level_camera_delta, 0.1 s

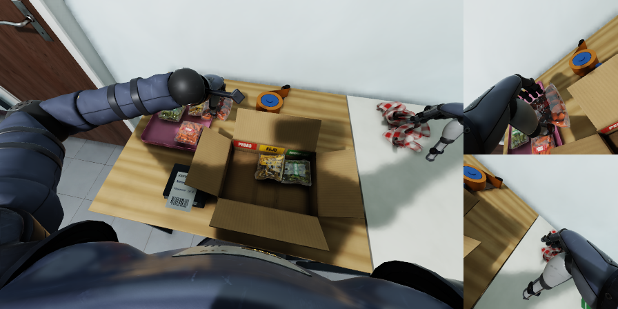R 493 389 276, 0 100 0, 12 0 99, 96, tips 15 -12 123, 21 106 124, 4 106 125, -13 107 122, -28 104 102. L -45 430 435, 4 98 17, -23 18 -96, 63, tips 16 -7 124, 21 -85 126, 4 -85 126, -13 -81 122, -27 -81 110. Base. Head 7 60. Camera 607, 0 87 50, 100 0 0

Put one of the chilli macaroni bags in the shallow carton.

R500500500 L529517458499501500497t500497500i500501500m500501500r500501500l500499500 B500500500
